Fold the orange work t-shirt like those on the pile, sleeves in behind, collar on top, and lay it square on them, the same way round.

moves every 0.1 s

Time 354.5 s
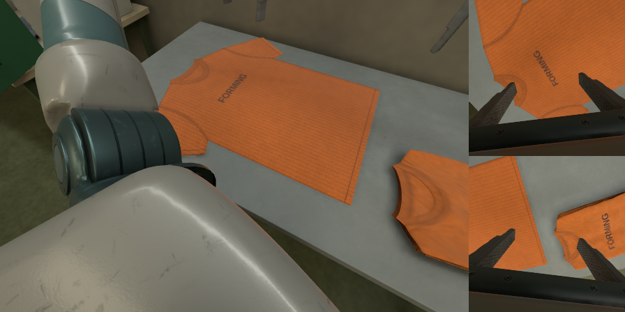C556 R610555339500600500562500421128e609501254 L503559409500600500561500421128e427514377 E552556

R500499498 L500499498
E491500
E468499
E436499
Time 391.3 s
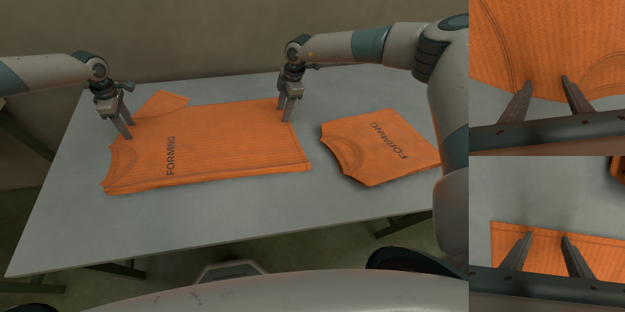C555 R547647404500600500516500401059e599548344 L397647381500600500516500401059e366548307 E492555

R500502499 L500503499
hold
L500503499
R500502499500501500496 L500503499500500500496
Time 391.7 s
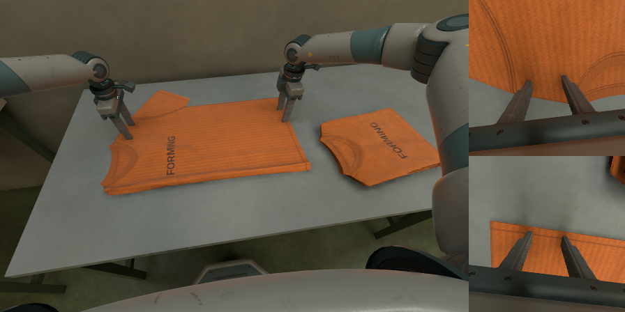C555 R547647405500600500516500401059e598548344 L397647381500600500516500401059e366549308 E492555

R500502498 L500503498
R501503497500500500496 L501502497500500500490
R501502496 L501502496
R501502495500500500496 L500502496500500500497
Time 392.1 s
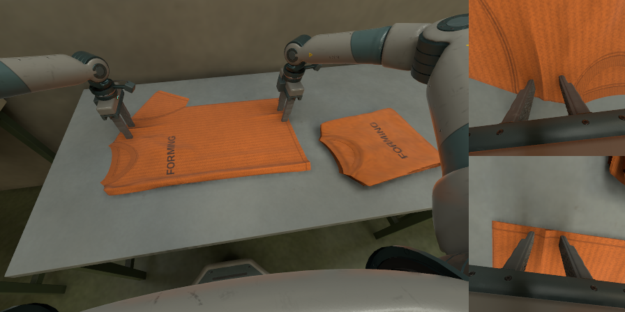C555 R547647404500600500516500401051e599548344 L397647381500600500516500401049e366549307 E492555

R501503495 L500502495
R501503495500500500496 L500502495500500500496
R501502495 L500503495
R501502495500500500496 L500502495500500500496
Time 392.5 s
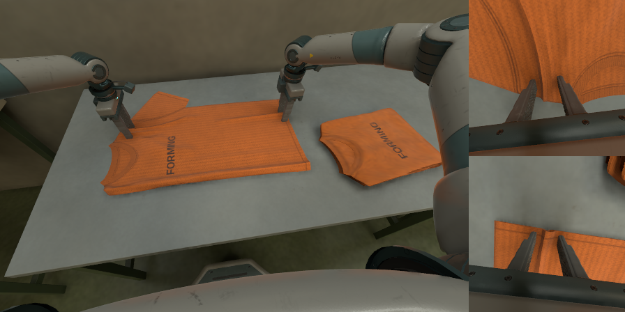C555 R547647403500600501516501401043e600547344 L397647380500600500516500401042e366549307 E492555

L500502495
R501503496500500500496 L500502495500500500496
R501503495 L500503495
R501503495500500500496 L500503495500500500496
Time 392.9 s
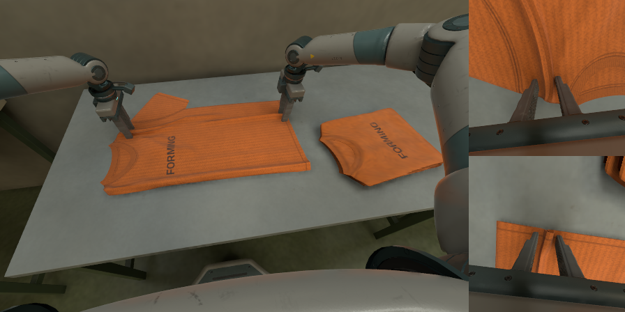C555 R547647403500600501516501401035e600547343 L397647379500600501516501401034e365549306 E492555

R501502495 L500502494
R501502495500500500496 L500502495499500501496
R501503495 L500503495
R501503495500500500496 L501503495500500500496
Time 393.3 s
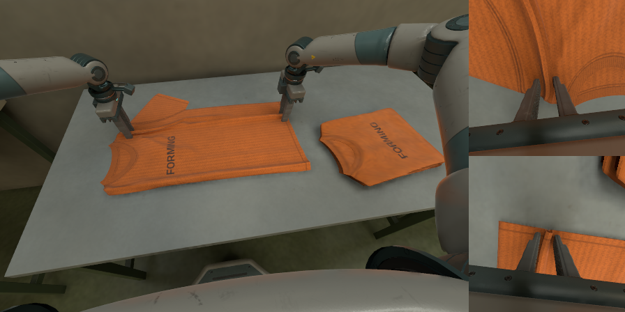C555 R547647401500600501516501401027e601547343 L397647378500600500516500401026e365548306 E492555

R501503495 L501502494500500500500
R501502495499500500495 L500502495500500500496
R501502495 L500503495
R502503496499500500496 L500503495500500500496
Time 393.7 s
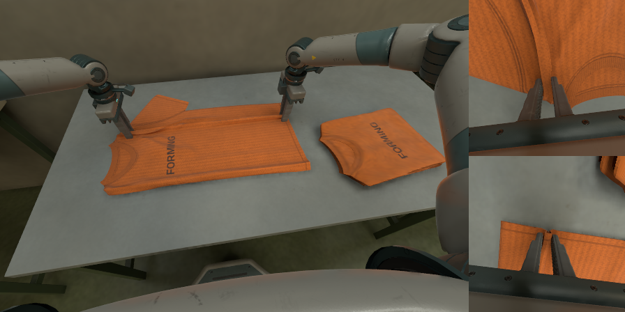C555 R547647401500600501516501401019e602547343 L398647377500600501516501401019e364548305 E492555

R502503495 L500502494
R502503495500501500496 L500502494499500500496
R502502495 L500503495
R501503495500500500497 L500503495499500500497
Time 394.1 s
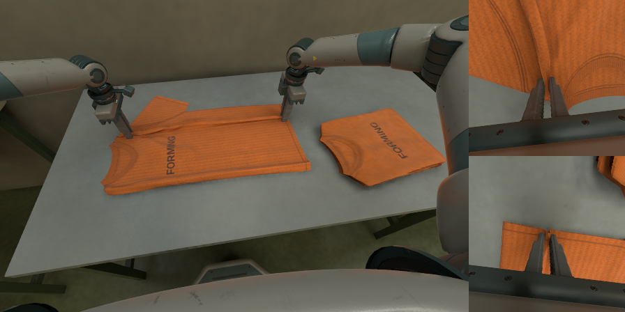C555 R548647400500600501515501401011e603547342 L398647376500600500516500401011e363548305 E492555

R501503495 L500503495
R501503495 L500503495500500500495
hold
L500502496
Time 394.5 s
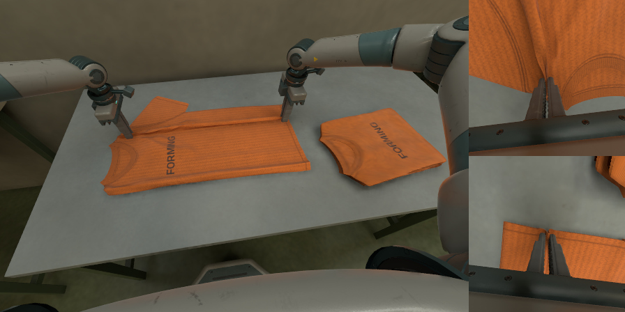C555 R548647399500600501516501401008e603547342 L398647376500600501516501401005e363548304 E492555

R501502497
L500503497
R501503498
R501503498
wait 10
L500502497
hold
L499503497
hold
hold
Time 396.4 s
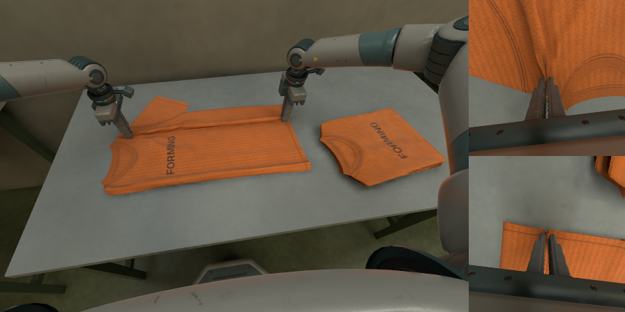C555 R548647399500600501516501401008e603547342 L398647375500600501516501401005e362548304 E492555

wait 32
R501502497 L500502497
R501500496 L500500495
R502497494 L500497493
R502493492 L500493491
R502488489500500500495 L501488489
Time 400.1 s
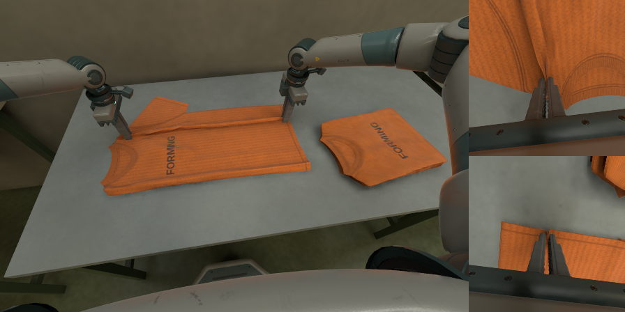C555 R548646397500600501516501401007e605546341 L398646373500600500516500401005e362547302 E492555

R502483488 L502483487
R502480485 L502480485
R503478483 L502478482
R503476480 L503476480
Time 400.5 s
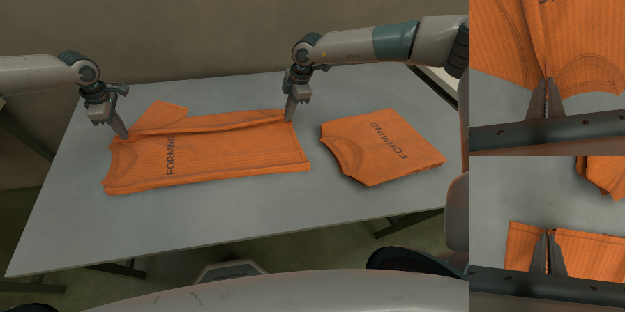C555 R549639392500600501516501401004e609542339 L399639368500600501516501401005e358544299 E492555

R504473478 L503473478
R504472477 L503472476
R504472476 L503472476e492484488
R504472476 L504472475499500500500
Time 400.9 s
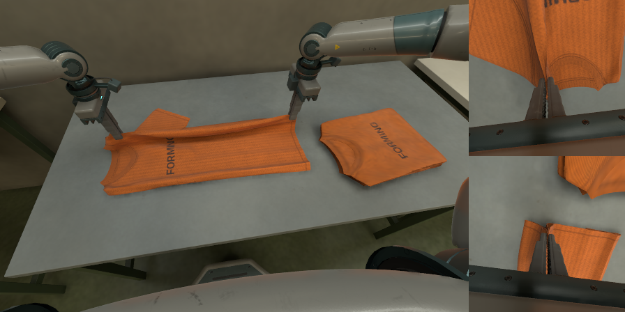C555 R550631385500600501516501401004e614537335 L400631362500600501516501401005e354539293 E492555

R504472476 L504472475
R504472475e510483490 L504472475
R504472475499501500500 L504473475
R504472475 L503473475
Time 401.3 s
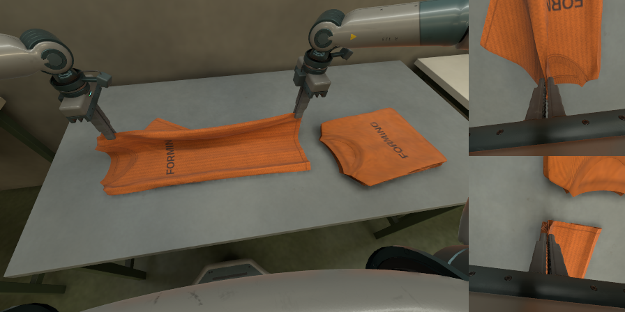C555 R551620376500600501515501401004e619531330 L401621353500600500516500401005e351534288 E492555

R504473474 L504473474
R504474474499500499500 L504473474
R504474474 L505473474
R504474474 L504474473
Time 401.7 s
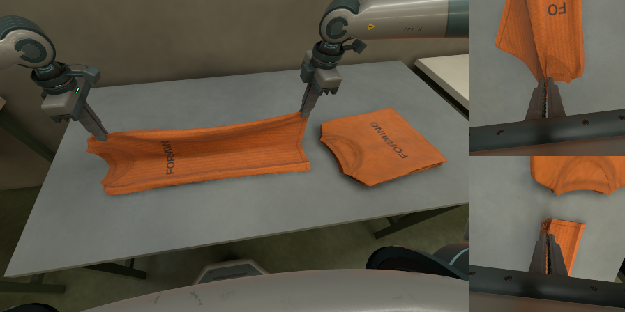C555 R553611368500600500515500401004e624527326 L403612344500600500516500401005e347530282 E492555

R504474474 L504474473e495487486
R505474473 L504474473
R505474472 L504474473
R505475472 L504475473
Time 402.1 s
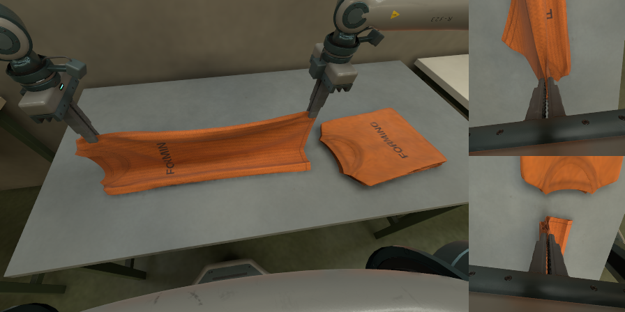C555 R554603359500600501515500401004e628523321 L404603336500600500516500401005e345526276 E492555

R504476472 L504475472
R504477473e508489488 L504476474
R504479475499500500500e508489488 L504478475
R504481478 L503481478
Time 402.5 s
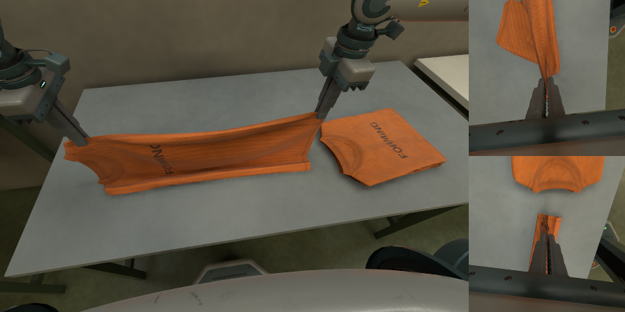C555 R555596352500600500515500401004e632520316 L405596328500600500516500401005e343524270 E492555

R503484480 L503484480
R502487484 L503487484499500500500
R502490486 L502490487
R502493490 L501492490
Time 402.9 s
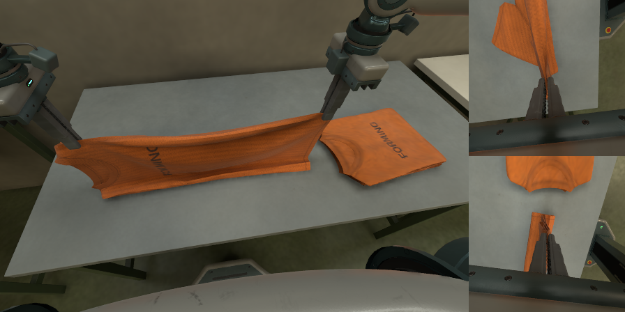C555 R556591346500600500515500401004e634518313 L406591322500600500516500401005e342522267 E492555

R501495493 L501495493
L501497496
hold
hold
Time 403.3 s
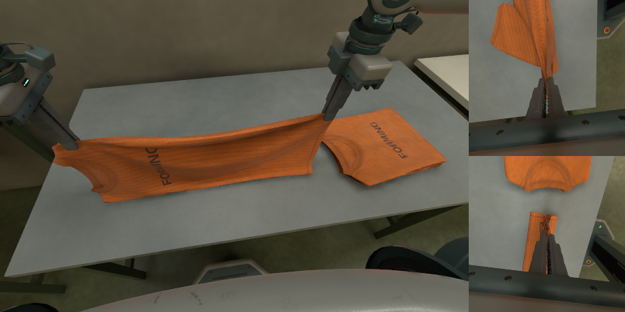C555 R556590344500600499515499401004e635518313 L406590321500600499516499401005e342522267 E492555

hold
hold
hold
hold
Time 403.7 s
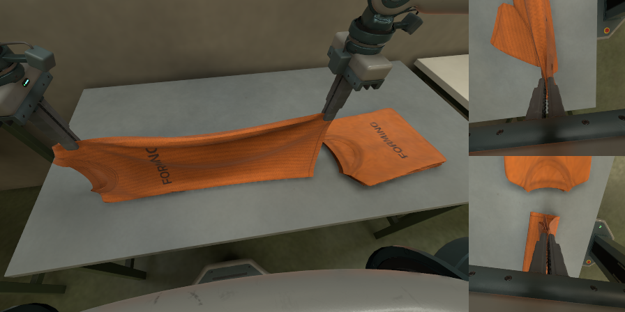C555 R556590344500600499515499401004e635518313 L406590321500600499516499401005e342522267 E492555

hold
hold
hold
hold
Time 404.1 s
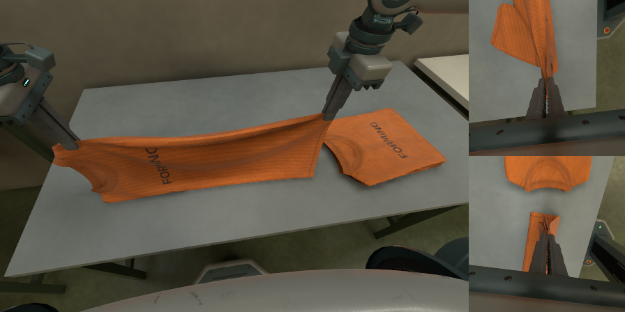C555 R556590344500600500515499401004e635518313 L406590321500600499516499401005e342522267 E492555

hold
hold
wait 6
R501497499 L500497499
R501495499 L499495499
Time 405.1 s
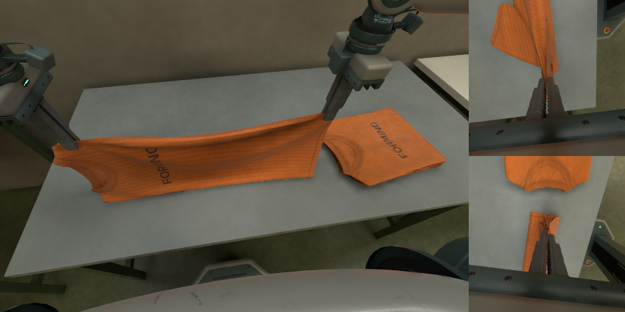C555 R556590344500600499515499401004e635518313 L406590321500600499516499401005e342522267 E492555

R501491498 L499491498
R502489498 L499489498
R502489498501499500500 L499489498
R502492499 L499491499
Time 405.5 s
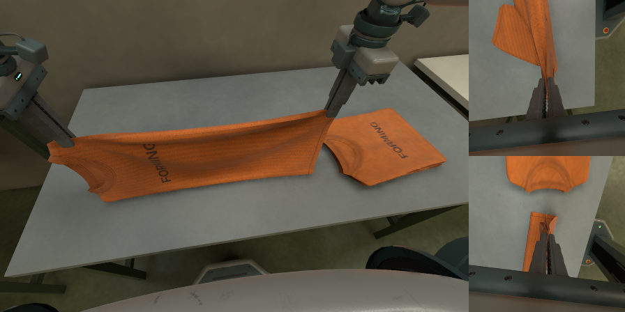C555 R557587344500600500516500401004e635517312 L406587321500600499516499401005e342521266 E492555

R501495499
hold
hold
hold
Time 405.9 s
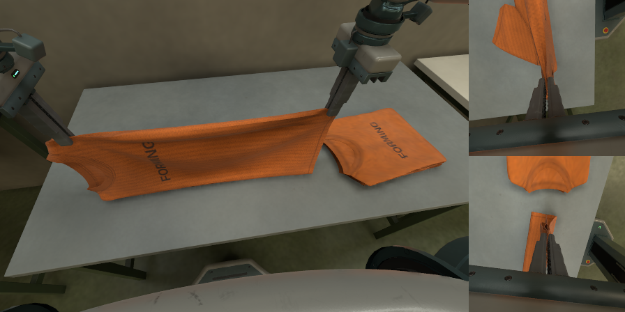C555 R557586344500600500516500401004e635517311 L406586321500600499516499401005e342521266 E492555

L500499498
hold
hold
hold
hold
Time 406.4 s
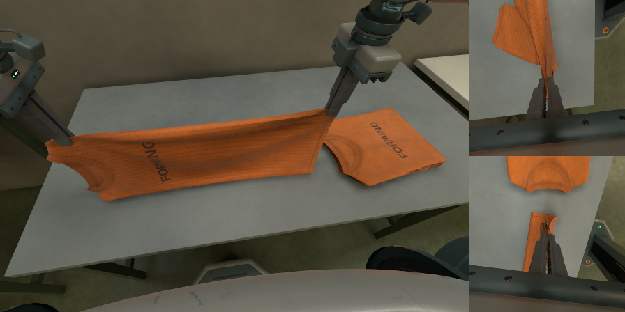C555 R557586344500600500516500401004e635517311 L406586321500600499516499401005e342521266 E492555

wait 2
R500500499 L500500500
R500502500 L500502500
R500505502 L500504502
R500507504 L499507504
R499509506 L499509506
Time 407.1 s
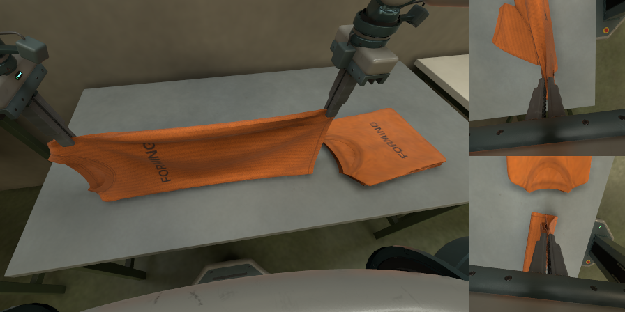C555 R557588345500600500516500401004e635518312 L406588322500600499516499401005e342522266 E492555

R499511509 L498512509e502501506
R498513513 L498513512
R498514517e492503510 L497513516
R497514520 L497514520
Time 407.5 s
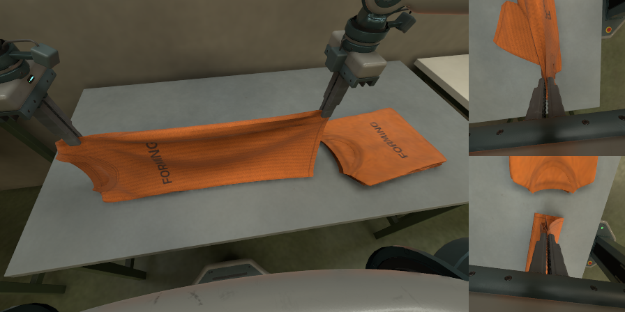C555 R556592349500600500516500401004e633519315 L405592325500600499516499401005e343522269 E492555

R497515522 L497515522
R497516522 L497516523
R497517522 L497517522
R497518521 L497518520
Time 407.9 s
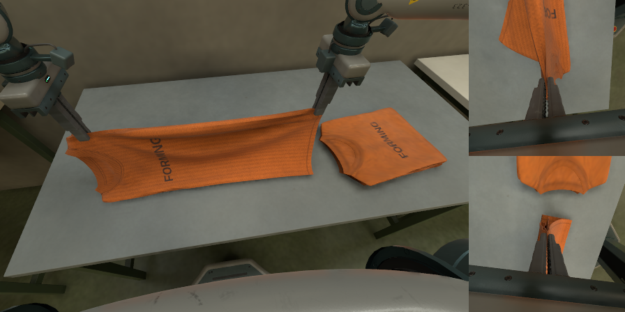C555 R555598357500600500516500401004e630521319 L404598334500600499516499401005e344524274 E492555

R497519519 L497519519
R497520518 L497520519
R497521518 L497521518
R498522518e490509512 L497521518
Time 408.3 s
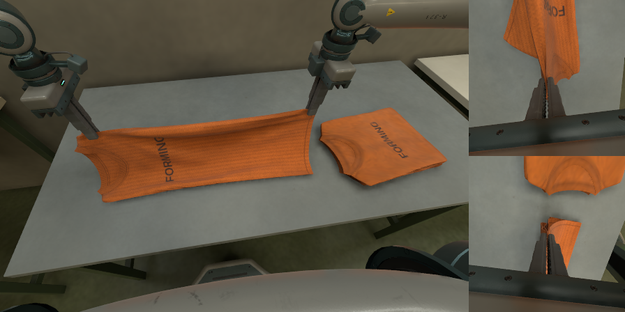C555 R554605364500600500516500401004e627524323 L403605340500600499516499401005e346527278 E492555

R498522518500500500500e488508513 L497521518
R498522518499500500500e486507514 L497522517500501500500
R498522517497500500500e485510515 L497522518498501500500
R497522518496500500500 L498522518496500500500
